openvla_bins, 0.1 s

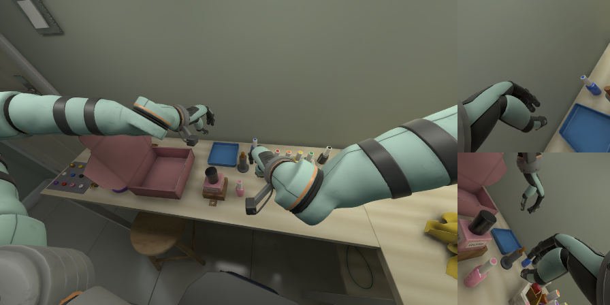R 74 40 419, 0 38 92, -26 -89 37, 21, tips 13 23 105, 18 56 106, 3 56 105. L -66 -82 490, 24 38 90, -41 88 -26, 20, tips 13 -23 105, 18 -56 106, 3 -55 105. Base. Head 19 36. Camera 470, -8 -65 -75

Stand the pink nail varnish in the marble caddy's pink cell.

119 134 128 128 127 127 66 128 128 128 128 128 128 128 128 128 128 128 128 128 128 128 64 128 128 128 128 128 128 128 128 128 128 128 128 128 128
